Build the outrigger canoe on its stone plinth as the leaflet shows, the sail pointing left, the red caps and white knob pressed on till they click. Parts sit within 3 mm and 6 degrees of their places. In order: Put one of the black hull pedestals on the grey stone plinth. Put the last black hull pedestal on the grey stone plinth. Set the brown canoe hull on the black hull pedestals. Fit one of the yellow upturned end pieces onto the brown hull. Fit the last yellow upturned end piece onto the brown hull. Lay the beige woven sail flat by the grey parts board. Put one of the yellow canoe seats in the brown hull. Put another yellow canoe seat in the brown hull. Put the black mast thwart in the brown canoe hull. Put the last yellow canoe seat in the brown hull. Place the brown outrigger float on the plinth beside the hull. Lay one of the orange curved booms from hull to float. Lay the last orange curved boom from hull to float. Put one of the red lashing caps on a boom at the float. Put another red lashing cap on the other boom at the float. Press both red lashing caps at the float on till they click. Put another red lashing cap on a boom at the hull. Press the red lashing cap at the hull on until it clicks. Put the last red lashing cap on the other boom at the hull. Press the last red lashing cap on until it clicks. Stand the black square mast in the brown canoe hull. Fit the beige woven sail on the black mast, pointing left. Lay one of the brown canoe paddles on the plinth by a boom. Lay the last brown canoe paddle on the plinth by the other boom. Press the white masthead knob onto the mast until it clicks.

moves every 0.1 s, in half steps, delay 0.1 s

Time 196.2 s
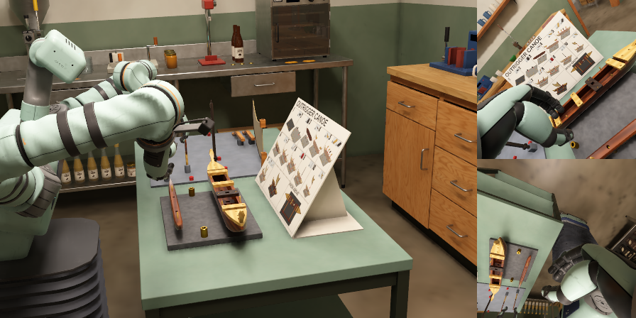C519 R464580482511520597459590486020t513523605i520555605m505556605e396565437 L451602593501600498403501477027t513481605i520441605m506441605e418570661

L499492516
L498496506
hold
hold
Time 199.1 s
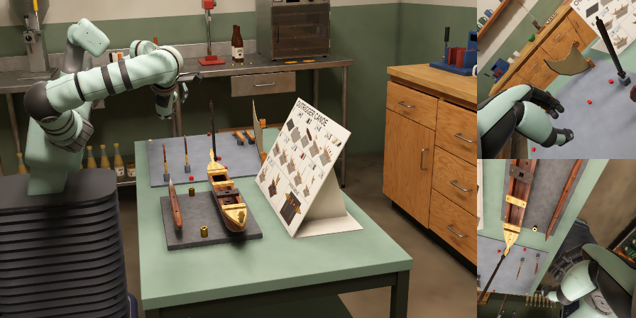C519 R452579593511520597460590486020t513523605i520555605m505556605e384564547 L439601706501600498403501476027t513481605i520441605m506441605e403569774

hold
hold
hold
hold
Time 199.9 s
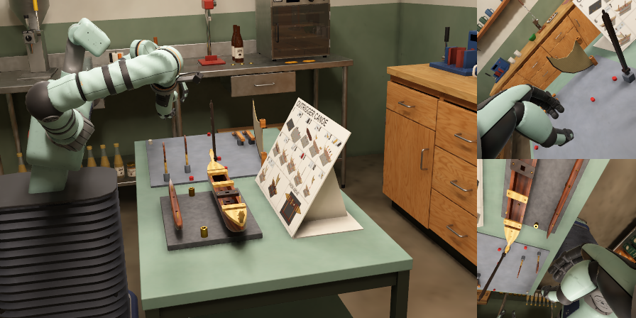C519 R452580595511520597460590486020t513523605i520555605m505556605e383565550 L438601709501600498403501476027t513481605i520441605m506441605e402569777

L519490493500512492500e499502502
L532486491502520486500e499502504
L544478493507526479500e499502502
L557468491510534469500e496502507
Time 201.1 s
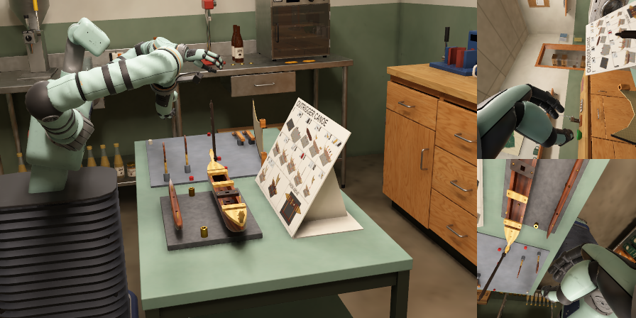C519 R452580595511520597460590486020t513523605i520555605m505556605e383564550 L478572705581553523448550569027t513481605i520441605m506441605e399567779

L521426494590526419500
L509438490586520424500
L499454489579514435500
L495468490567510446500
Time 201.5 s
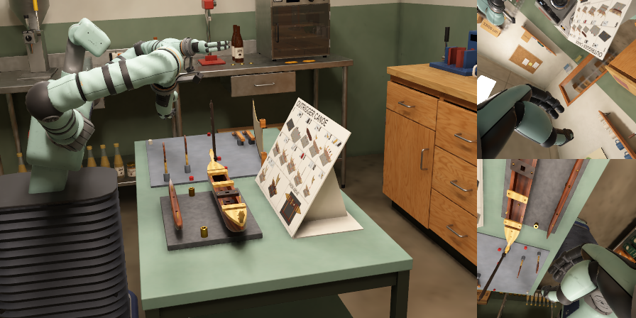C519 R452580595511520597460590486020t513523605i520555605m505556605e383565550 L484554703597484516485508599027t513481605i520441605m506441605e398567780

L494480492550506459500
L494488494534504473500e503510503
L495494496517502484500
hold
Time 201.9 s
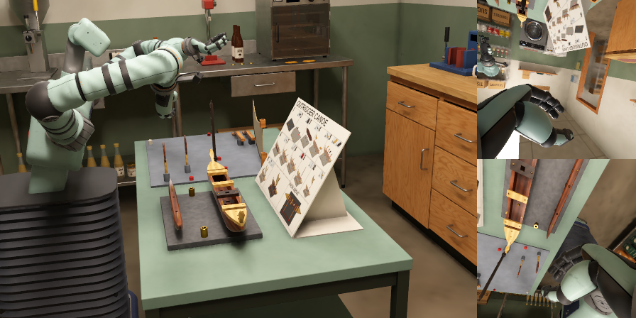C519 R452580595511520597460590486020t513523605i520555605m505556605e383564550 L484548700587451498487472595027t513481605i520441605m506441605e397567781

L497496501500500500500
hold
L497496503500500500500
hold
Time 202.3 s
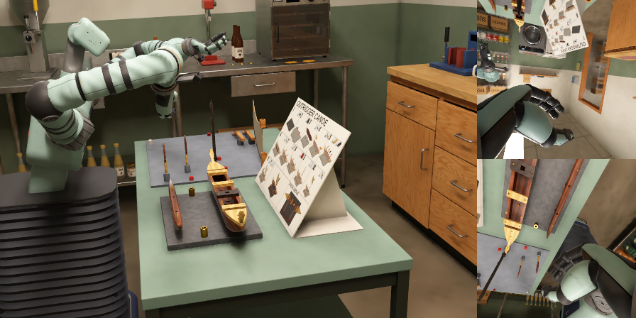C519 R452580595511520597460590486020t513523605i520555605m505556605e383564550 L484548700586449496486470594027t513481605i520441605m506441605e397567781

L496496501506500494500
L494494498520502483500
L492494493538504472500
L490496491555504458500
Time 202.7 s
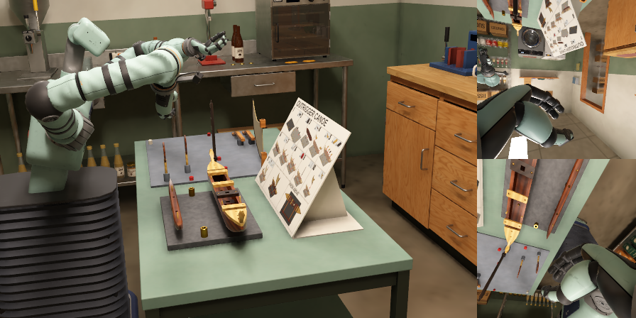C519 R452580595511520597460590486020t513523605i520555605m505556605e383564550 L483547699581443489484460590027t513481605i520441605m506441605e397567781

L487504488571506447500
L487516488587508437500
L488534492600508428500
L490558499612512424500e499506504
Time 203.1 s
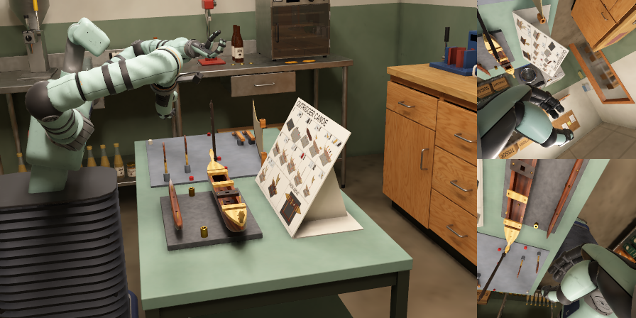C519 R452580595511520597460590486020t513523605i520555605m505556605e383564550 L480549695557432454467430563027t513481605i520441605m506441605e396566782

L494580513622514423500e496506507
L500598534628520425500e496504505
L509614559633522430500e494502506
L513616586635526442500e497500503
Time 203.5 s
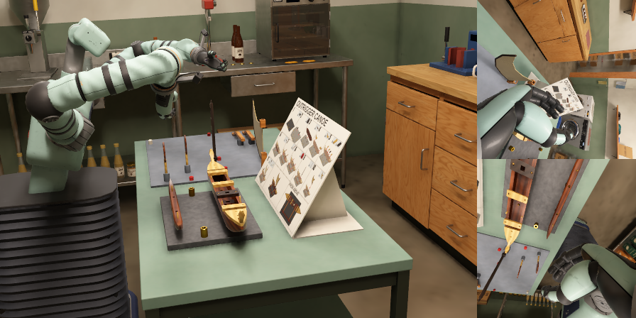C519 R452580595511520597460590486020t513523605i520555605m505556605e383565550 L479572698517491402423437493027t513481605i520441605m506441605e394567784

L517612612634526454500e496504505
L516600631627526468500e499502502
L513580640617524482500e498496499
L507558638603522492500e498496499
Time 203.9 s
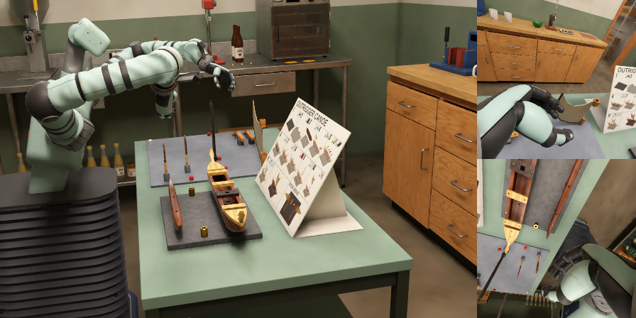C519 R452580595511520597460590486020t513523605i520555605m505556605e383565550 L482596721509568427406480471027t513481605i520441605m506441605e392568786

L500540628588516500500e500500500
L496522608572512504500e503500499
L494510580553508506500e503502499
L495502551534504504500e503500497
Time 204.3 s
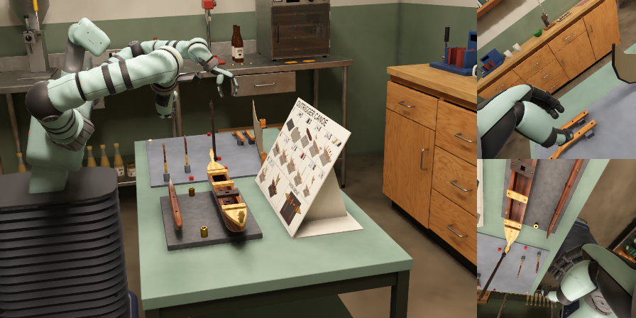C519 R452580595511520597460590486020t513523605i520555605m505556605e383564550 L482608751503599484403499478027t513481605i520441605m506441605e391567787

L495500524516502503500
hold
L498496499
hold
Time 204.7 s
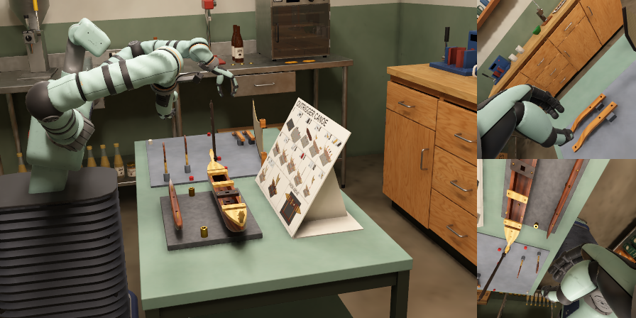C519 R452580595511520597460590486020t513523605i520555605m505556605e383565550 L482608758500600499402500480027t513481605i520441605m506441605e391567787

hold
hold
L517508505
L539520508
L555542511503500499500
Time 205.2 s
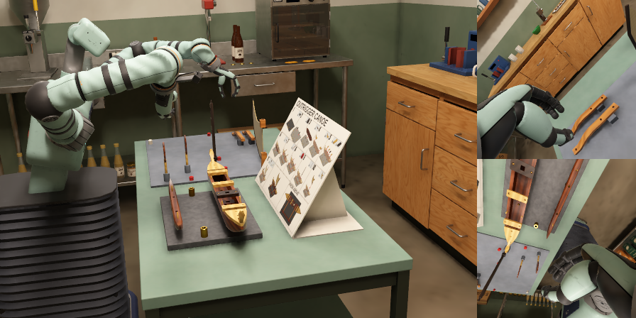C519 R451579595511520597460590486020t513523605i520555605m505556605e383565550 L485610759500600499402500480027t513481605i520441605m506441605e392568786

L561566513503500499500
L557580512
L547586510
L531582508
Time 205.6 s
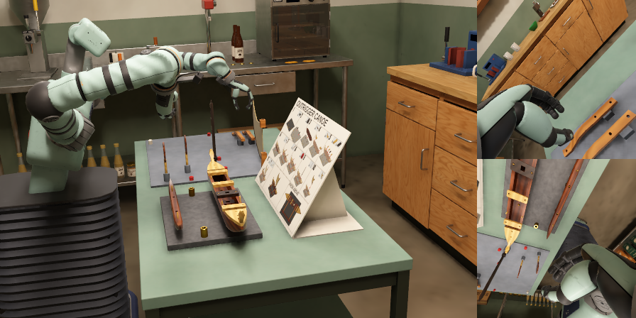C519 R452580595511520597459590486020t513523605i520555605m505556605e383565550 L498625761499600500402499480027t513481605i520441605m506441605e402576780

L515572505
L503554503
L497534501
L498516499
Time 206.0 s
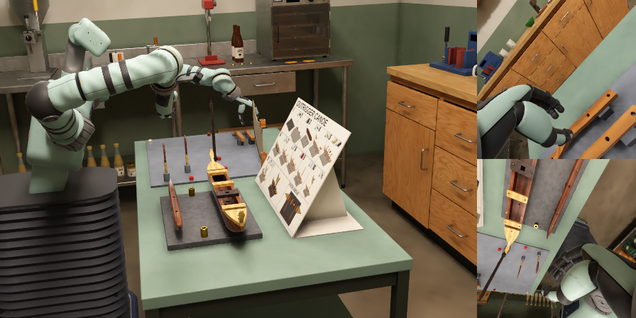C519 R452580595511520597460590486020t513523605i520555605m505556605e383564550 L501640762500600500402500480027t513481605i520441605m506441605e407585778

hold
hold
hold
L493510502
L491522501
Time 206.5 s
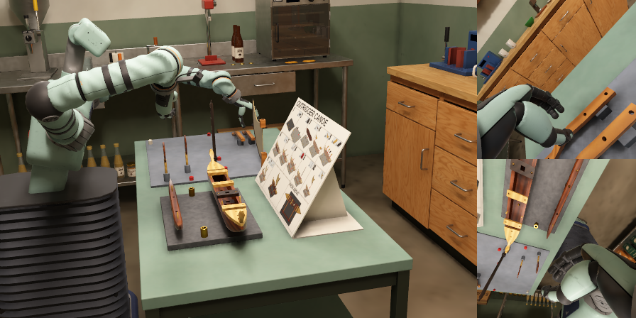C519 R452580595511520597460590486020t513523605i520555605m505556605e383564550 L501641762500600500402500480027t513481605i520441605m506441605e407586778

L494522500
L496520499
L497516501
L497510501
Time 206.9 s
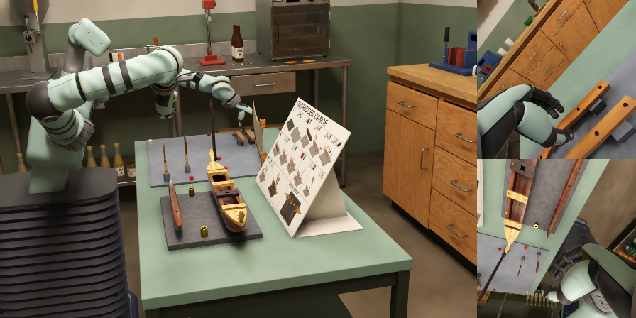C519 R452580595511520597460590486020t513523605i520555605m505556605e383564550 L500646761500600500402500480027t513481605i520441605m506441605e407588779

hold
hold
L497498501t500496500i500503500m500503500
Lt500494500i500505500m500505500
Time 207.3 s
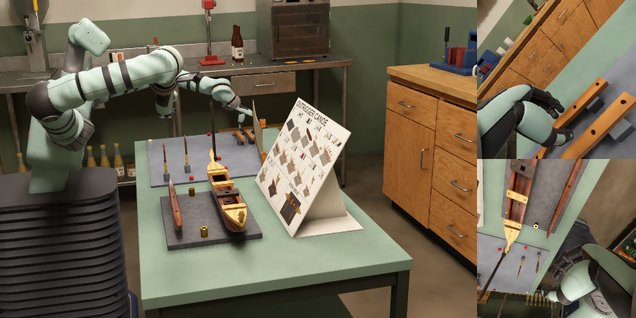C519 R452580595511520597460590486020t513523605i520555605m505556605e383564550 L500648762500600500402500480027t513481605i520441605m506441605e407589778

Lt500494500i500506500m500505500
Lt500494500i500506500m500505500
Lt500494500i500506500m500505500
Lt500494500i500506500m500505500
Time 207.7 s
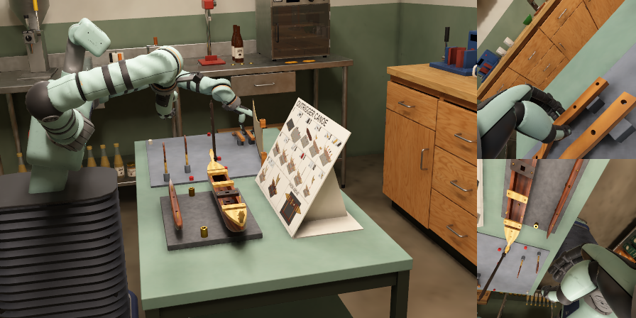C519 R452580595511520597460590486020t513523605i520555605m505556605e383564550 L501648762500600500402500480012t513473605i521448606m506448606e407589778

Lt500499500i499501500m500506500
Lt500494498i499503499m500502499
Lt501490496i499504498m499503497
Lt501486495i499506498m499504497
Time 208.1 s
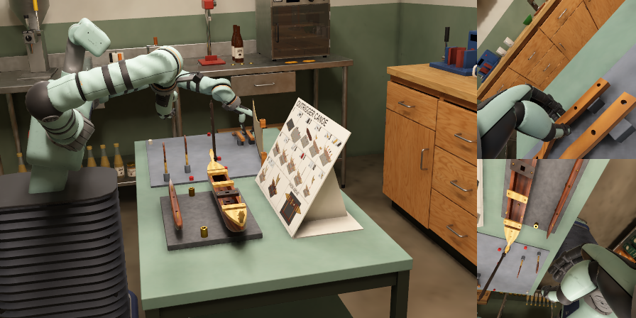C519 R452580595511520597460590486020t513523605i520555605m505556605e383564550 L501648762500600500402500480010t513472605i520450606m506449606e407589778

L497496501
L496490501
L496484501t501489497
L497478501
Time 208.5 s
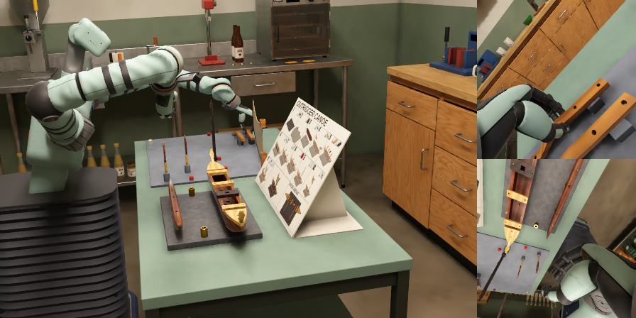C519 R452580595511520597460590486020t513523605i520555605m505556605e383564550 L500647762500600500402500480009t512471604i520449606m505449605e407589779

L497476501
L497476501
L496478499
L496486499
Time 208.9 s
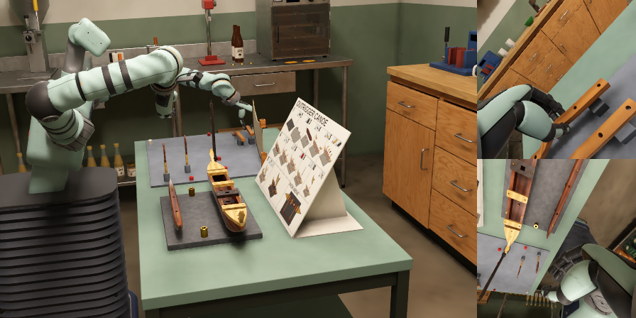C519 R452580595511520597460590486020t513523605i520555605m505556605e383564550 L501643762500600500402500480009t512471605i520450606m505449605e407587779

L497494501
hold
hold
L496478499500494500500
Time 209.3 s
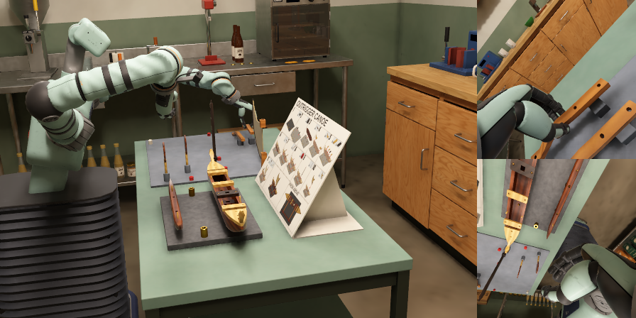C519 R452580595511520597460590486020t513523605i520555605m505556605e383564550 L501642762500600500402500480009t512471605i520450606m505449605e407586779

L495458496500486500500t501491497i499505498
L492438491500478500500m500504498
L490424486500470500500t501492497
L488418484500468500500t501492498i499504499m500503499
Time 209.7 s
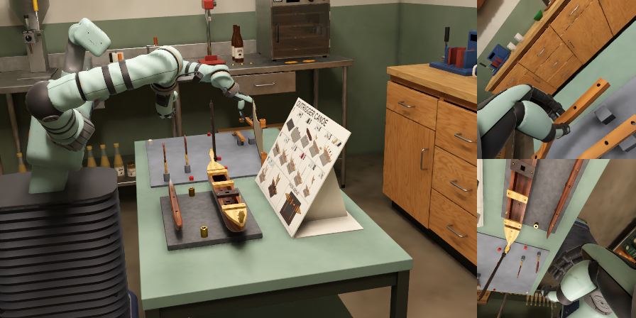C519 R452580595511520597460590486020t513523605i520555605m505556605e383564550 L500632760500600500406500467010t512472605i520450605m505449605e407581777

L488418479502468501500
L485420474502468501500t501492498
L482422471500468500500t501493498
L479426466500468500500
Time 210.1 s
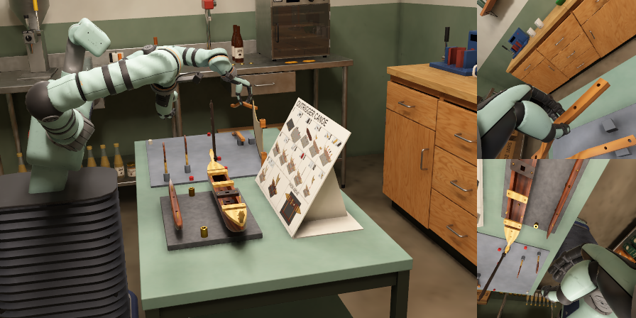C519 R452580595511520597460590486020t513523605i520555605m505556605e383564550 L497615755500600501417500445010t512472605i520449606m505449605e407570771

L476428461502470501500
L475430459502468501500
L476434457500468500500
L475444459500474500500
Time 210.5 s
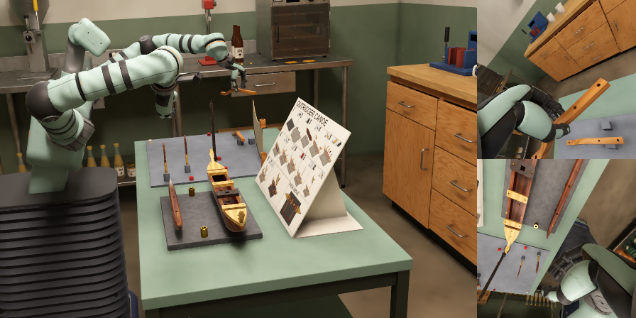C519 R452580595511520597460590486020t513523605i520555605m505556605e383564550 L493600746500600501432501426010t512472605i520449606m505449605e408560762

L476458461500478500500
L482474469500484500500
L486486479500488500500
L490494491
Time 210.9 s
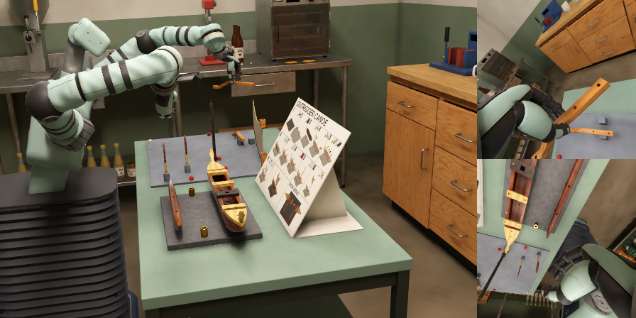C519 R452580595511520597460590486020t513523605i520555605m505556605e383564550 L489592738500600501444501417010t512472605i520449606m505449605e408554753

hold
hold
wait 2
B500499500
B500494500
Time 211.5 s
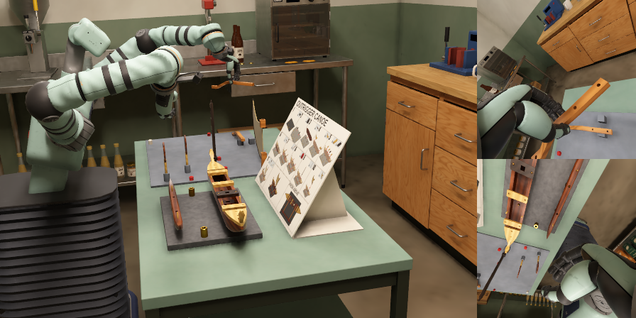C519 R452580595511520597460590486020t513523605i520555605m505556605e383564550 L489592737500600501446501416010t512472605i520449606m505449605e408553751

B500486500
B500478500
B500472500
B501465500
